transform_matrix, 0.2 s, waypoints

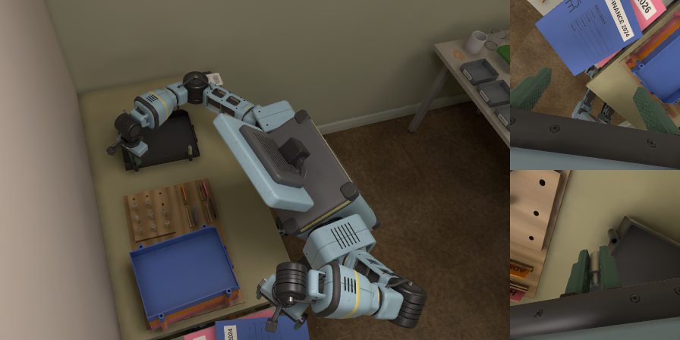R 533 -430 119, 0 1 -100, 51 -86 -1, 14. L 357 371 431, 0 0 -100, 45 -89 1, 110. Base. Camera 649 627 1611, -29 -47 -83, -91 42 8
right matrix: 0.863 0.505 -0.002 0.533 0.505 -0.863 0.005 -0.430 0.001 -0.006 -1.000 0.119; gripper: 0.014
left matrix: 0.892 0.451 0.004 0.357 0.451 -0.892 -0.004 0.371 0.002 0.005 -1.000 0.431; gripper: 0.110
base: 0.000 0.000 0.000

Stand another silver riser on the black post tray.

right matrix: 0.881 0.472 -0.002 0.539 0.472 -0.881 -0.002 -0.457 -0.003 0.001 -1.000 0.114; gripper: 0.000
left matrix: 0.892 0.451 0.004 0.357 0.451 -0.892 -0.004 0.371 0.001 0.005 -1.000 0.431
